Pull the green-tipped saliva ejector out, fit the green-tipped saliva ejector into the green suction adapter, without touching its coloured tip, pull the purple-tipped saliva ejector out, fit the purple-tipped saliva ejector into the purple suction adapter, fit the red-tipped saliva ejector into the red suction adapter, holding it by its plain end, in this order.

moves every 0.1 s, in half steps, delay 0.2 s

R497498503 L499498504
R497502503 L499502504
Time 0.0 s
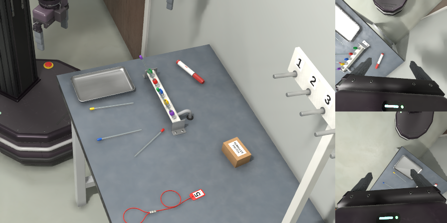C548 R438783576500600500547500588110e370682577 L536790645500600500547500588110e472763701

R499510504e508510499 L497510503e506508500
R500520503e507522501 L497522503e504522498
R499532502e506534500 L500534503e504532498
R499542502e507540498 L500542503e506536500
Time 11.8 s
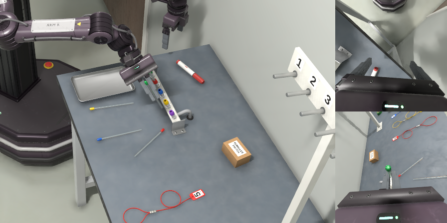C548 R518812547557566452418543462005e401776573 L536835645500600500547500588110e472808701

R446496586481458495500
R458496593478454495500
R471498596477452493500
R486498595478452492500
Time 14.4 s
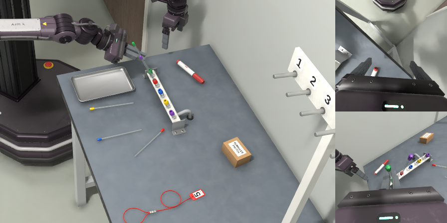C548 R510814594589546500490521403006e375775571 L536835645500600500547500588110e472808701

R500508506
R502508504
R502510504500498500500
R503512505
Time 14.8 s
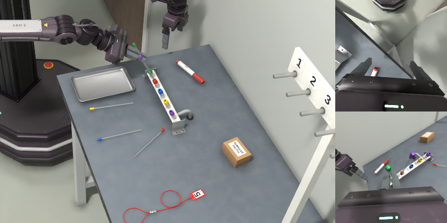C548 R510816595589546500489521403006e376776571 L536835645500600500547500588110e472808701

R503514505
R503514505500500503500
R503516505
R503520505
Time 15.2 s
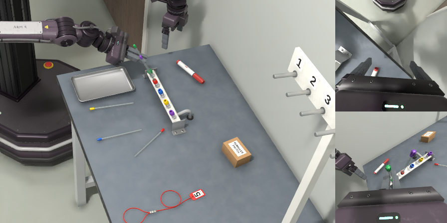C548 R511817595589545501490521403006e376777571 L535835645500600500547500588110e472808701

R503524505
R505522507 L500500500
R505526507500500506500
R505528507
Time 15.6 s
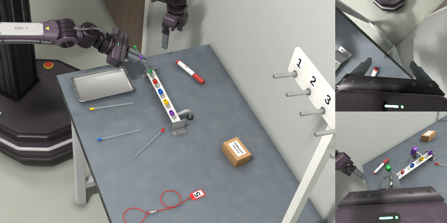C548 R511819595589545501490521403006e377778572 L535835645500600500547500588110e472808701

R499502502500500503500
hold
hold
R499502504 L497496503
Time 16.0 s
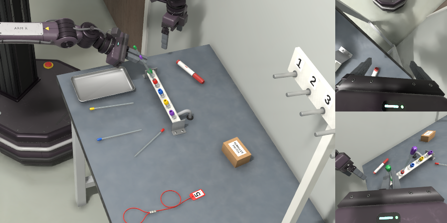C548 R511819595589545501490521403006e377778572 L535835645500600500547500588110e472808701

hold
hold
R496500505500498503500
R496498505
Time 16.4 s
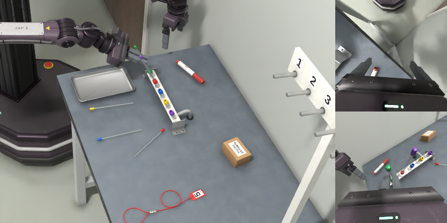C548 R512819595589545500490521403006e377778572 L536835645500600500547500588110e472808701

hold
hold
hold
R497500503
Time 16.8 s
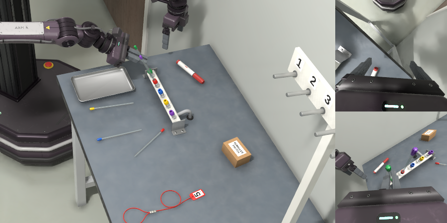C548 R511819595589546501490521403006e377777571 L536835645500600500547500588110e472808701

R499502504500500500513
hold
hold
R499502502
hold
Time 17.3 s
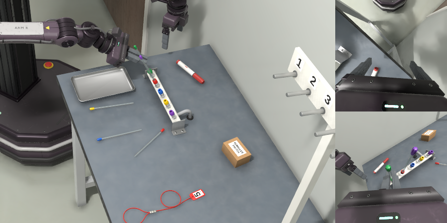C548 R511819595589546501490521403006e377777572 L536835645500600500547500588110e472808701

L497498503
R496496502
R482488503
R463482500497502500516
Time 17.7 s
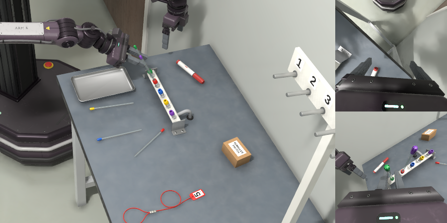C548 R511819595589547501490522403019e377777572 L536835645500600500547500588110e472808701

R448488487491506495500
R445500469485514493500
R461518438487526494500
R484530411491538498500
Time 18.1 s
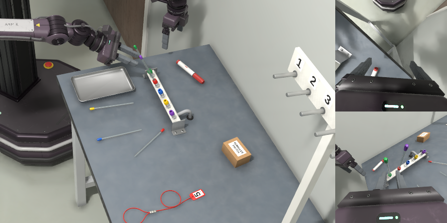C548 R502817593589545496487517402033e370774571 L536835645500600500547500588110e472808701

R500532398496544502500 L502500501
R508530397500546503500
R512528398506548502500
R514526399506548502500
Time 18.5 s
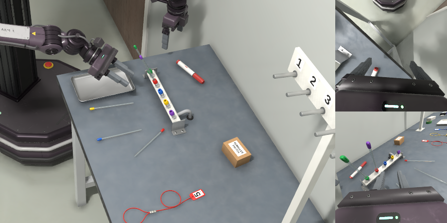C548 R499823572584543468460512409035e367774572 L536835645500600500547500588110e472808701

R516524401507550504500
R517524402509550505500
R520524405508550506500
R519522409506552508500
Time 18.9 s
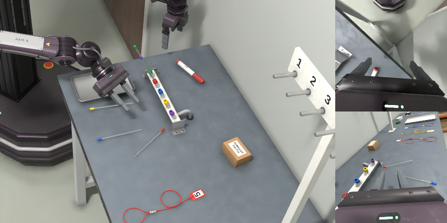C548 R503830549566548442429515431035e377781573 L536835645500600500547500588110e472808701

R518520416508552509500
R517520423510552513500
R516518438510548516500
R513512456511542517500
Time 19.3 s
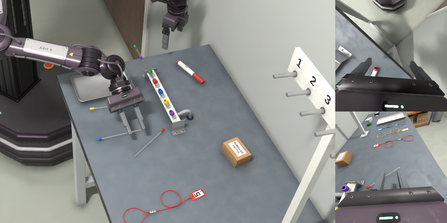C548 R507836528536555425407513465035e395789577 L536835645500600500547500588110e472808701

R509506476511532517500
R506502492510522513500
R503498500505512507500
hold
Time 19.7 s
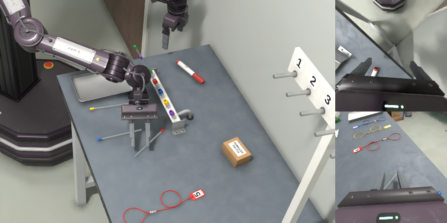C548 R510839519506565424400502493035e419789587 L536835645500600500547500588110e472808701

hold
hold
R499498504
hold
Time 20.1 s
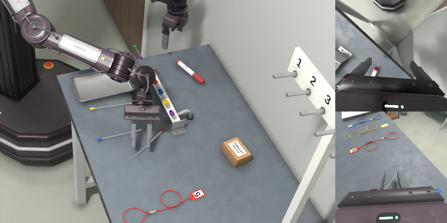C548 R510839519503566425400500497035e424787589 L536835645500600500547500588110e472808701

R498496506
R496496507
hold
R497498503
hold
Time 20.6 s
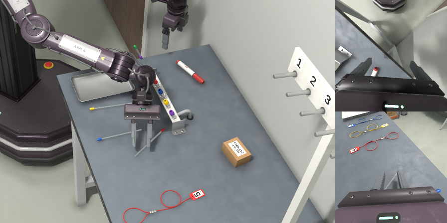C548 R510839519503566425400500497035e424788589 L536835645500600500547500588110e472808701

hold
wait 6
R496496502
hold
hold
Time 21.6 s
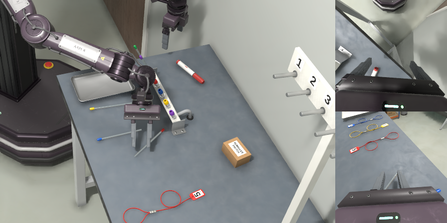C548 R510839519503566425400500497035e424788589 L536835645500600500547500588110e472808701

hold
R496514505497500500497
R495532503496500502500
R496534502
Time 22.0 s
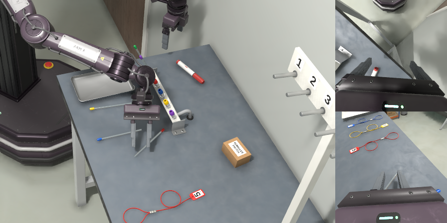C548 R510840519503566425400500497035e424788589 L536835645500600500547500588110e472808701

R497524503
R496510505498500499497
R496500505
hold
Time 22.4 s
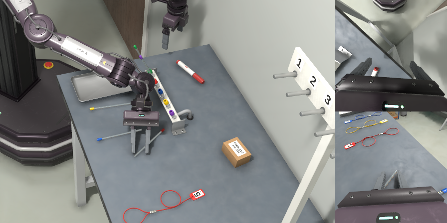C548 R510846519502564423400500497028e426789591 L536835645500600500547500588110e472808701

R495500503500500500497
hold
R497500503502500501497
hold
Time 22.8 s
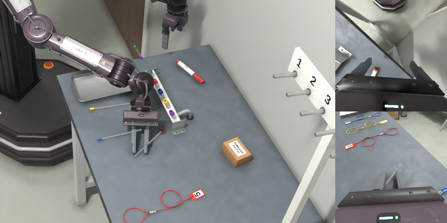C548 R509846519503564423400500497025e425789591 L536835645500600500547500588110e472808701

R499500504500500500497
hold
R497500503500500500497
hold
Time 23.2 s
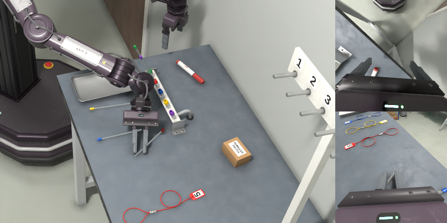C548 R509846519502564423400500497019e425789591 L536835645500600500547500588110e472808701

R497500503500500500497
hold
R497500503500500500497
hold
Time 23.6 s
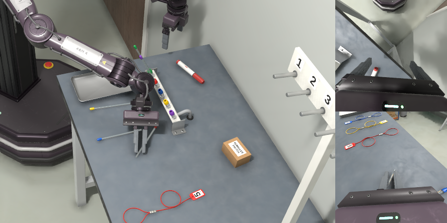C548 R509846519502564423400500497013e426789591 L536835645500600500547500588110e472808701

R497502503502500501497
hold
hold
R497500503500498500497
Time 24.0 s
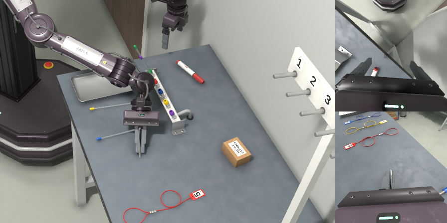C548 R509846519502564423400500497006e426789591 L536835645500600500547500588110e472808701

hold
hold
R496488502
R496474502
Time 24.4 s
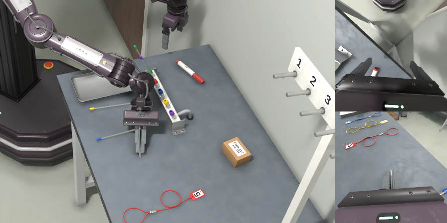C548 R510846519502564423400500497005e426789591 L536835645500600500547500588110e472808701

R497460503
R496456505
R496470505
hold
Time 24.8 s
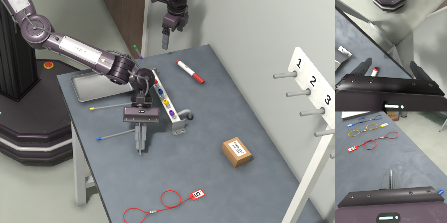C548 R509841519502564423400499496005e424788590 L536835645500600500547500588110e472808701

hold
hold
R507484495494494492500
R514472486488484487500
R520466483482472485500
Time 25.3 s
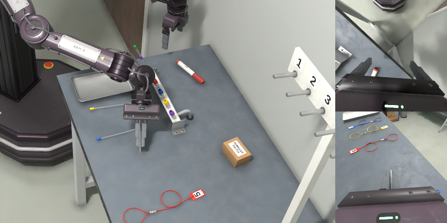C548 R509839519502564423400499497005e423788589 L536835645500600500547500588110e472808701

R524462487479460485500
R521466497478452489500
R516472506477448496500
R513480516479446503500
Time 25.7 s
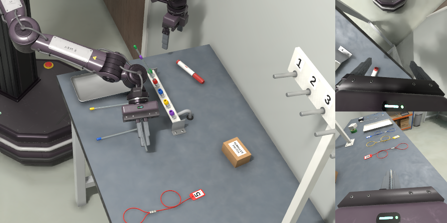C548 R514832515525552418403508476005e414786582 L536835645500600500547500588110e472808701

R509484523482446506500
R505490528482448509500
R500492531483448511500
R496496539484448513500
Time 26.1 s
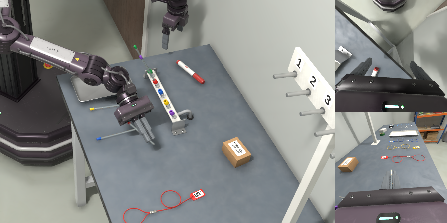C548 R517828518559540430424499435005e398779574 L536835645500600500547500588110e472808701

R492500543486448514500
R490504546487446515500
R486506551490446515500
R479510556493448515500
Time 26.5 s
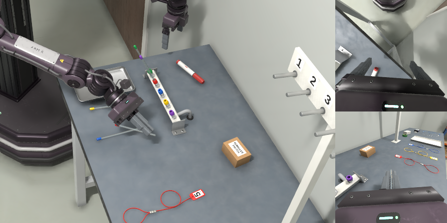C548 R517828526577540450451485414005e390776571 L536835645500600500547500588110e472808701

R475516560496448517500
R470520564502446520500
R465524570509448521500
R461532572516452521500
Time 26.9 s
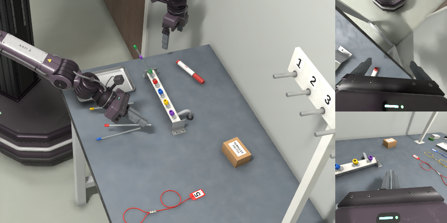C548 R512831537586548481491476403005e383771570 L536835645500600500547500588110e472808701

R459538570523458522500
R466540555524472521500
R476538535517486517500
R489532519509494511500
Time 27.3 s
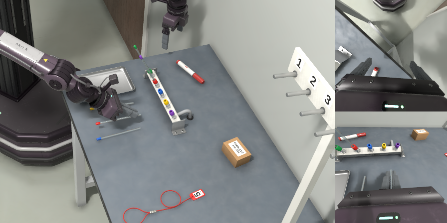C548 R504838553578560518530489405005e383769570 L536835645500600500547500588110e472808701

R495526509503498503515
hold
R499502502
hold
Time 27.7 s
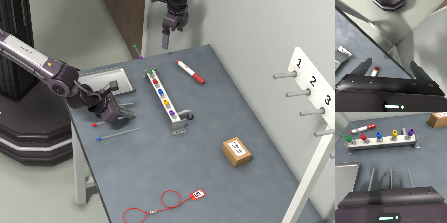C548 R501846557571564528537500407005e386770570 L536835645500600500547500588110e472808701

hold
hold
hold
hold
hold
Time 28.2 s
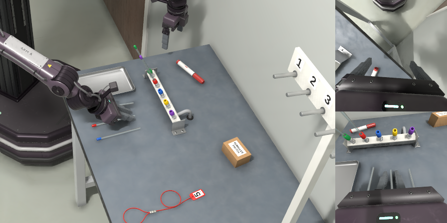C548 R501846557572564528537499407020e386771570 L536835645500600500547500588110e472808701

hold
R502498501
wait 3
R502482507500496500506
R508466515500490497500
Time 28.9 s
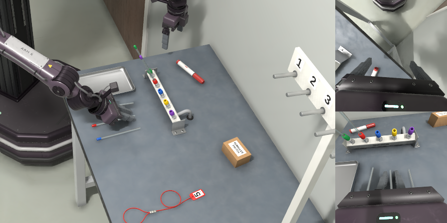C548 R501846557572564528537500407020e387771570 L536835645500600500547500588110e472808701

R522458529499476489500
R532456540497464482500
R534454544495458481500
R526450543493454481500
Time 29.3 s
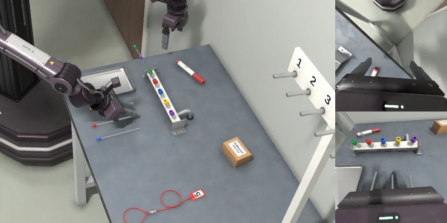C548 R504840560571561535546498411026e389769570 L536835645500600500547500588110e472808701

R518446538493452481500
R511444533490454481500
R505444528487454484500
R499442526487454484500
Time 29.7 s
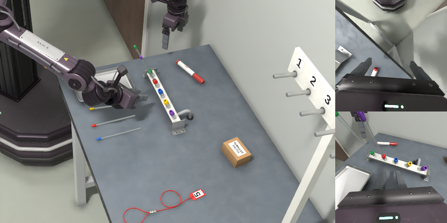C548 R510830569564553556572485432026e400766571 L536835645500600500547500588110e472808701

R495442522486456486500
R490448518485458487500
R491458514486466491500
R493470512491476495500
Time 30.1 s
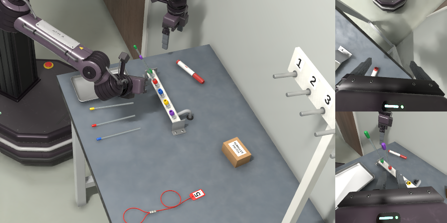C548 R510816574546553571589468467026e413754576 L536835645500600500547500588110e472808701

R495484509
hold
R497500503500500500500
hold
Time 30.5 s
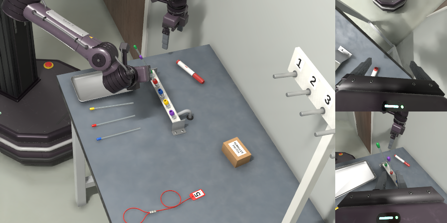C548 R510811575537555575591463482026e417750578 L536835645500600500547500588110e472808701

R498498506
hold
hold
hold
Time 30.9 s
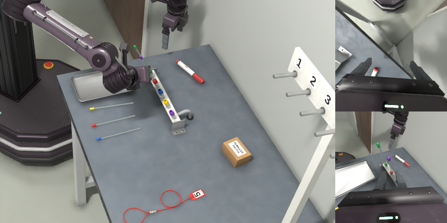C548 R510811575537555575591463482026e417750578 L536835645500600500547500588110e472808701

hold
hold
R498500506
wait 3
R503506515
R507516529499500502500
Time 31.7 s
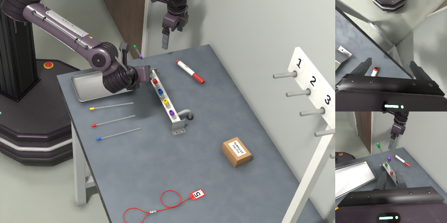C548 R509812576537555575591463482026e416750577 L536835645500600500547500588110e472808701

R512522539
R515522538
R513522534498500499500
R510518529
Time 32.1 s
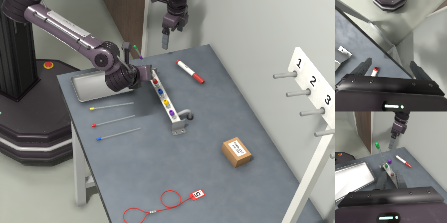C548 R511815580537556574592464482026e417752577 L536835645500600500547500588110e472808701

R506508518
hold
hold
R497498503500500500474
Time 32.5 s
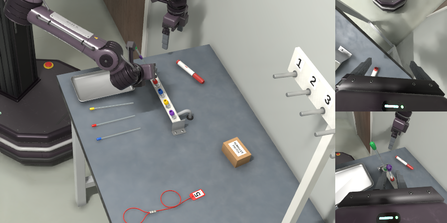C548 R514819586537556574591463482026e418754578 L536835645500600500547500588110e472808701

hold
hold
hold
hold
hold
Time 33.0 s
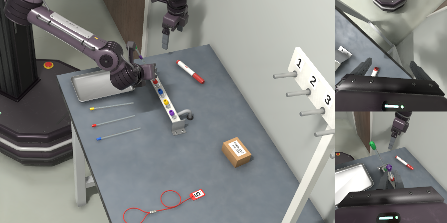C548 R514819586537556574591463482009e418754578 L536835645500600500547500588110e472808701

hold
hold
R495490503
R492482501
R487474500
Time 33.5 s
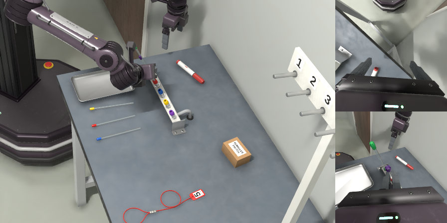C548 R514819586537556574591463482005e418754578 L536835645500600500547500588110e472808701

R486468498
R486470498
R490478499
R496488502
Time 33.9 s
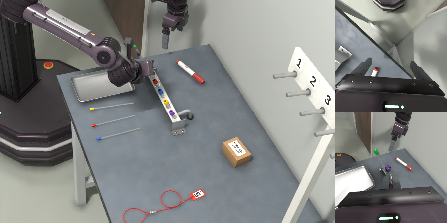C548 R512814585537556574591463482005e415751577 L535835645500600500547500588110e472808701

hold
R499496504
hold
hold
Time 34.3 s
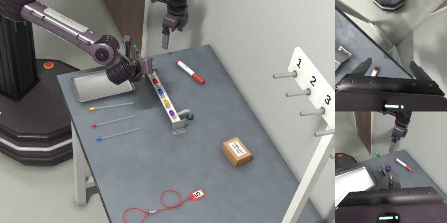C548 R511812585537556574591463482005e414750576 L536835645500600500547500588110e472808701

R497498503
R498492496502504501500
R499482486503514503500
R503474474507526504500
